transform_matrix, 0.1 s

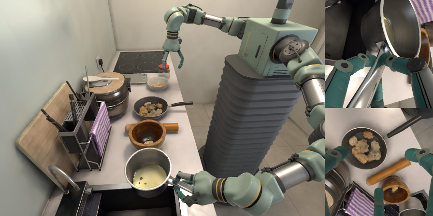R 521 -62 304, 5 1 -100, -39 92 -1, 94, tips 0 -59 146, 46 26 147, -46 26 147. L 552 539 133, 66 -46 -60, 49 -34 80, 5, tips 0 11 145, 7 -8 145, -6 -8 144. Camera 622 831 689, -5 -79 -61, -100 7 0
right matrix: -0.919 -0.392 0.054 0.521 -0.392 0.920 0.011 -0.062 -0.054 -0.011 -0.998 0.304; gripper: 0.094; thumb: 0.000 -0.059 0.146; index: 0.046 0.026 0.147; middle: -0.046 0.026 0.147
left matrix: 0.575 0.489 0.656 0.552 0.818 -0.341 -0.463 0.539 -0.002 0.803 -0.596 0.133; gripper: 0.005; thumb: 0.000 0.011 0.145; index: 0.007 -0.008 0.145; middle: -0.006 -0.008 0.144

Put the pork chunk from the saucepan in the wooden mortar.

right matrix: -0.825 -0.559 0.081 0.523 -0.560 0.828 0.024 -0.049 -0.081 -0.025 -0.996 0.293; gripper: 0.084; thumb: 0.000 -0.050 0.146; index: 0.043 0.024 0.147; middle: -0.043 0.024 0.147
left matrix: 0.425 0.532 0.733 0.602 0.905 -0.250 -0.344 0.514 0.000 0.809 -0.587 0.135; gripper: 0.017; thumb: 0.000 -0.012 0.132; index: -0.013 0.014 0.125; middle: 0.009 0.014 0.128
